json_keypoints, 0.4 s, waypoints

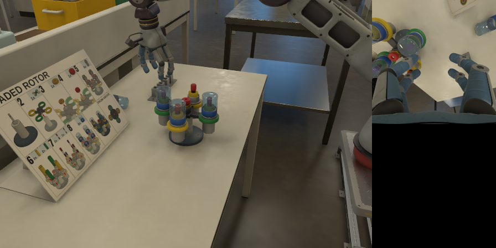R 996 -89 206, -9 -11 -99, 85 -52 -2, 62, tips 18 -39 147, 18 39 146, -18 39 146, -18 -39 147. Base. Camera 611 827 601, 25 -81 -52, -95 -30 0
{"arm": {"points": [1006.8, -76.1, 325.2, 961.5, -67.8, 207.1, 1031.3, -110.5, 205.7], "thumb": [18.4, -39.1, 146.6], "index": [18.4, 38.7, 146.5], "middle": [-18.4, 39.1, 146.2], "ring": [-18.4, -38.9, 146.6]}, "base": [0.0, 0.0, 0.000]}

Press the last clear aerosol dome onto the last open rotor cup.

{"arm": {"points": [1041.1, -118.4, 304.1, 1028.9, -74.0, 185.8, 1079.2, -139.7, 184.9], "thumb": [18.4, -39.3, 146.6], "index": [18.4, 39.3, 146.9], "middle": [-18.4, 39.7, 146.2], "ring": [-18.4, -38.7, 146.6]}}
